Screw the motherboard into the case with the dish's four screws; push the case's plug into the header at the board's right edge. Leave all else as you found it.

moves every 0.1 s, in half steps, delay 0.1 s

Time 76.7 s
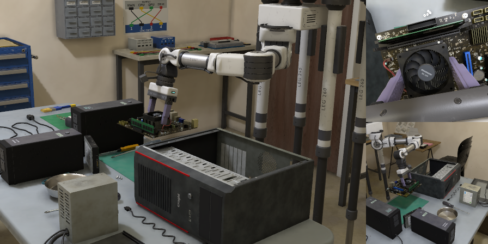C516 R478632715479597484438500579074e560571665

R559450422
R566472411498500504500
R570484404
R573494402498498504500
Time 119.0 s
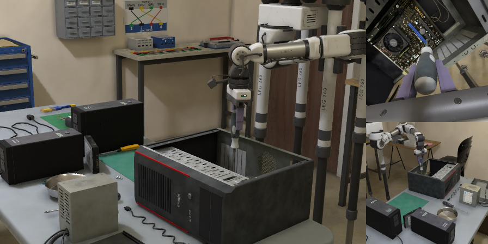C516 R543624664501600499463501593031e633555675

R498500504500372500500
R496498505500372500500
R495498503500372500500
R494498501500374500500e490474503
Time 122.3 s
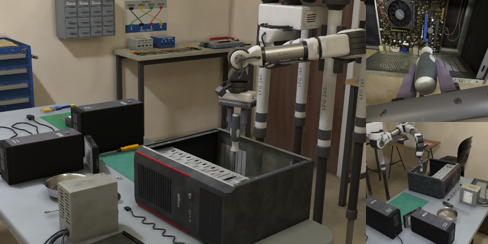C516 R543627665501600499423501564031e633556674

R504504495500628500500
R503504494500628500500
R501504495500628500500
R499504494499628498500
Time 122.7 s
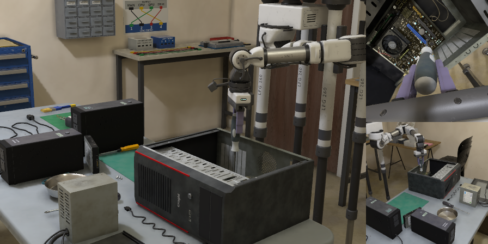C516 R544627664500600499499501600031e634561674

R499504494499628498500
R497504495500628500500
R498504497500628500500
R496502498500628500500
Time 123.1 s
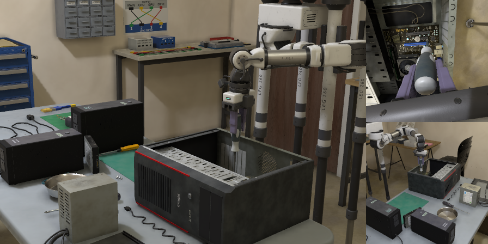C516 R544627663499600500583501556031e635565673

R496502498500628500500
R495502499500628500500
R496502500500628500500
R497502502498628501500
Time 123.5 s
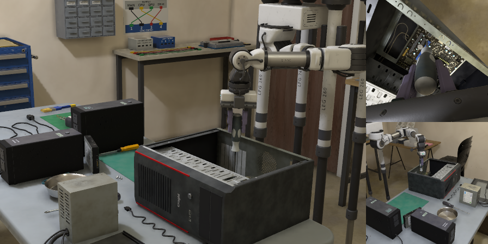C516 R543627663499600501596501473031e634568673

R497502502498626501500
R497502502500618500500
R497496502499580498500
R498490501500526500500
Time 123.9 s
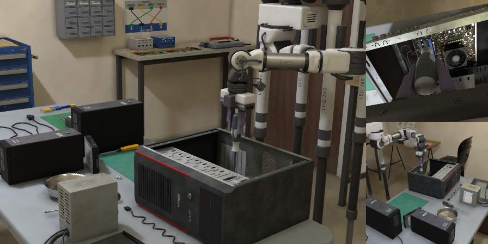C516 R542627663499600501552502415031e633570672

R502486499500458500500
R503486498500406500500
R503490498500380500500
R503496498500374500500e505486504
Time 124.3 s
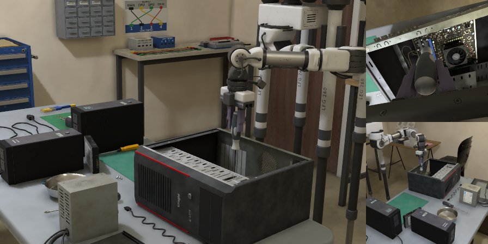C516 R542625663499600501565501424031e633568672

R503500498500374500500
R504500500500372500500
R503498501500372500500
R504498502501372502500
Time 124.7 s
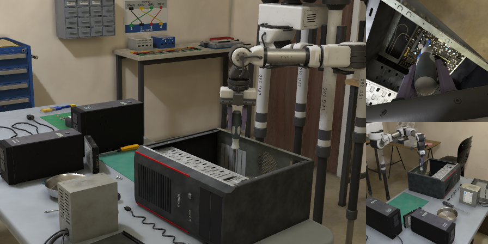C516 R543624663499600500600501500031e634565673

R502498503501374502500
R504500502500374500500
R502500503500374500500e495478503
R501498506500372500500
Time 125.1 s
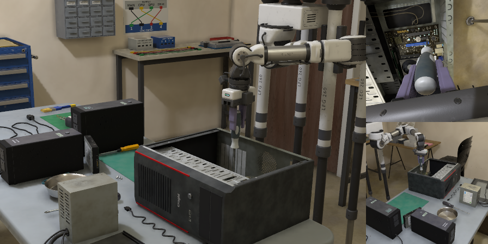C516 R543624663499600499564501577031e634560674

R500498507501372502500
R499498505500372500500
R498500504500374500500e492476502
R498500504500374500500
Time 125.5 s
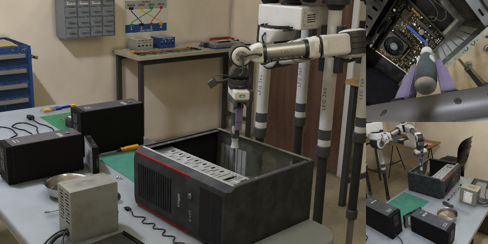C516 R544624664501600499472501596031e633553675

R498500504501372502500
R496498505500372500500
R495498503500372500500
R494498501500374500500e495502496
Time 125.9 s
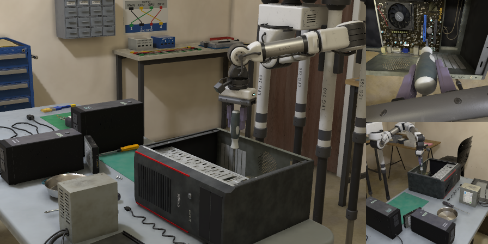C516 R543624665501600500408501540031e631547676

R495498499500372500500e499514494
R495500499501372502500
R496498498500372500500e497500499
R496498498500374500500e498508497
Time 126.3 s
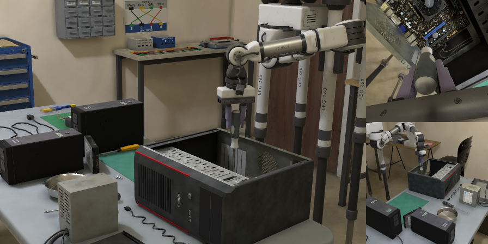C516 R542624665501600501410501455031e630548675

R496498498500374500500
R496500498500380500500
R497498499500420500500
hold
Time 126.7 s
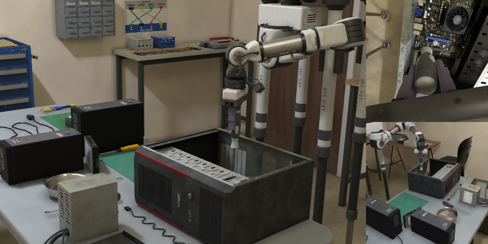C516 R541624664500600501465501407031e630546676

R502500499500494500500
hold
R500500500
R500502500
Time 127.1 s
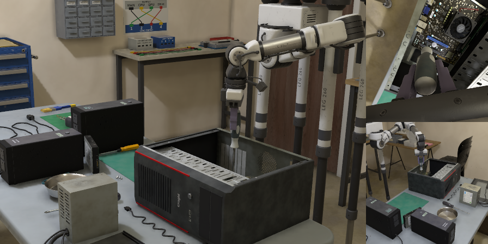C516 R541624664500600501479501402031e629545676

R503506498
R505510497e508514498
R503510498e505514497
R502510499e501510497
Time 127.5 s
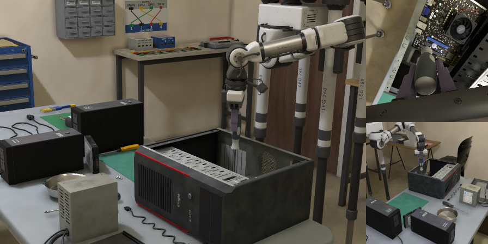C516 R542625664500600501479501402031e630546676

R500510500
R501508502500526500500
R502506503500572500500
R502504503500610500500
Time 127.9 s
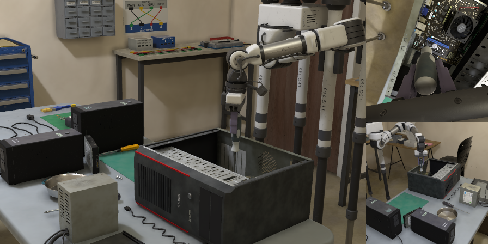C516 R542627664500600501460501408031e630549675

R502504503500626500500
R504504502500628500500
R505504501500628500500
R505504501500628500500
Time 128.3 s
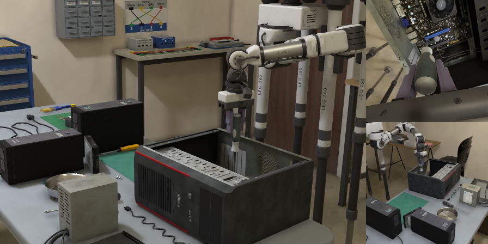C516 R542627665501600501404501471031e631554674

R507504500500628500500
R506504499500628500500
R506504499500628500500
R505504497499628498500
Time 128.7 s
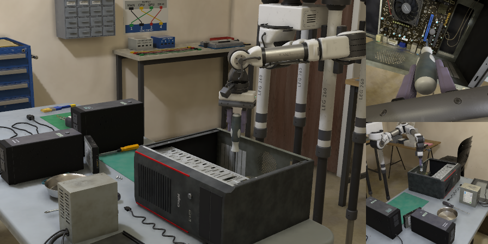C516 R543627665501600500411501545031e633557674

R505504497499630498500
R504504495500630500500
R503504494500628500500
R501504495499628498500
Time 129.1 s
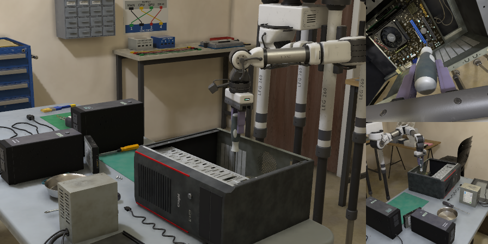C516 R544627664500600499489501599031e635562674

R501504495499628498500
R500504496499628498500
R499504494500628500500
R497504495499628498500
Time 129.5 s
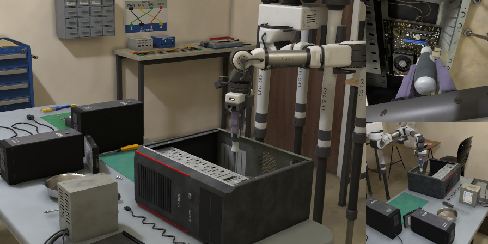C516 R544627663499600499569501573031e635565674

R497504495499628498500
R496502498499628498500
R496502498500628500500
R496502500500630500500
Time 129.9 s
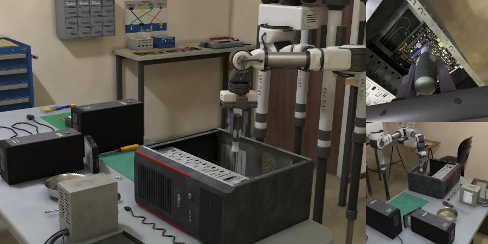C516 R543627663499600500600501505031e634568673

R496502500499628498500
R495502503497628499500
R497502502500628500500
R498498501500602500500
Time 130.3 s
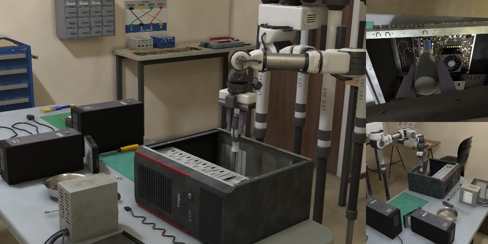C516 R542627663499600501568501426031e633570672

R498492501500556500500
R501488502500490500500
R502486499500428500500
R503488498500390500500e502484503
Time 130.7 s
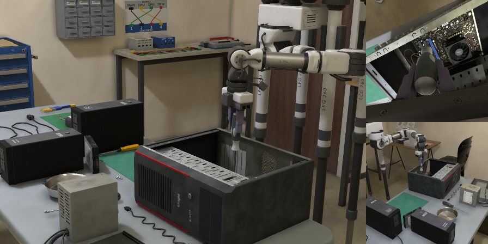C516 R542626663499600501548502412031e633571672

R502494496500376500500e504490502
R503498498500374500500
R504500500500372500500
R505498501500372500500
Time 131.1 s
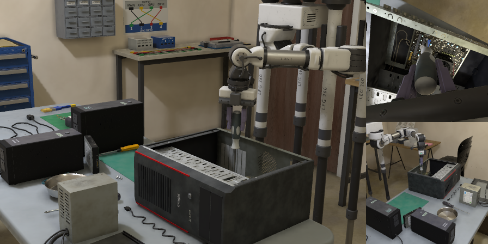C516 R543624663499600500597501477031e634568672

R503498501500374500500
R503498501501374502500
R502500503501372502500
R503500505501372502500
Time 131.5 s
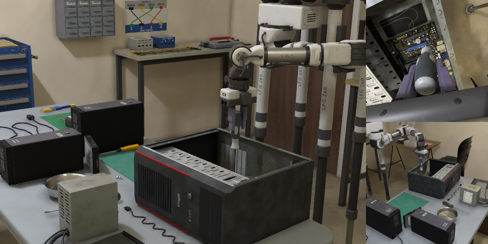C516 R543624663499600499573501568031e634562674

R501498506500374500500
R500498504500374500500e495478503
R500498504500372500500
R499500505501372502500
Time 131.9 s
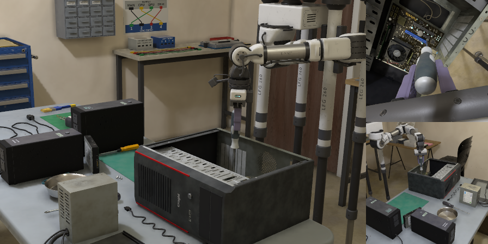C516 R544624664500600499495501600031e634558674

R497498506501372502500
R496500505500374500500e491478501
R495500503502374499500
R495500503502372499500
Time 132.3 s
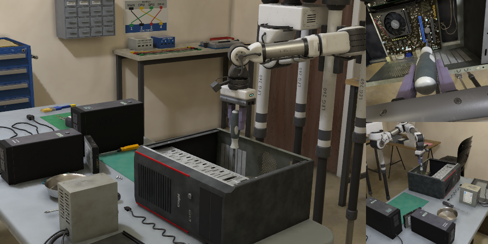C516 R543624665501600500420501560031e632553675

R497498502500372500500
R496498500498372501500
R496498500500372500500e497496499
R495498499500372500500e499512494
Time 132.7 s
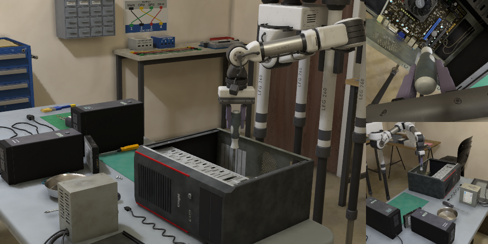C516 R542624665501600501403501477031e630548675

R494498497500374500500
R495500496500374500500
R496498498500374500500
R499498498500398500500e495478507
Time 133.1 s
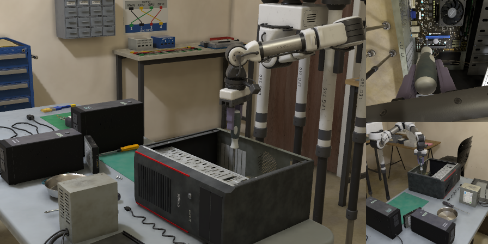C516 R541624665500600501445501416031e630547675

R499498498500444500500
hold
hold
hold
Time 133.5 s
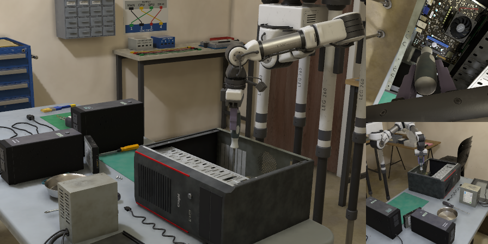C516 R541624664500600501478501402031e629544676

R502506499
R505510497
R503512498
R502508499
R500510500
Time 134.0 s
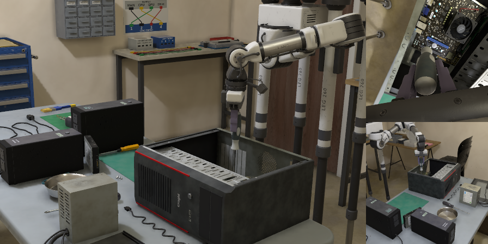C516 R542625664500600501478501403031e629545676

R501510502500508500500
R501514502500548500500
R502516503500592500500
R504518502500620500500
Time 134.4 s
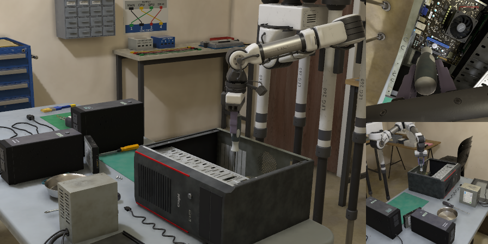C516 R542627664500600501467501406031e629546676

R505518504500628500500
R505518501500628500500
R505518501500628500500
R506518499502628499500
